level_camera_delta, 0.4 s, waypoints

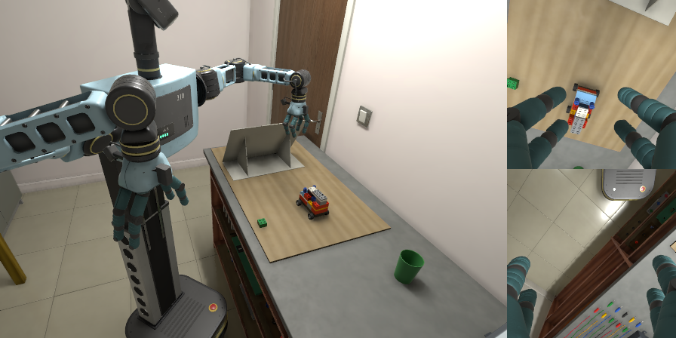R -172 367 407, 0 100 0, 46 0 89, 112, tips 19 -66 131, 19 66 131, -19 66 131, -19 -66 131. L 206 510 1131, 4 100 -3, 75 -1 66, 48, tips 19 32 131, 19 -32 131, -19 -32 131, -19 32 131. Base. Camera 1702, 2 53 85, 100 -4 0

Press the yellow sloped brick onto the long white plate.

R500500500500500500500i500500500m500500500 L413502642498483500506t500503500i500497500m500496500r500503500 B500500500
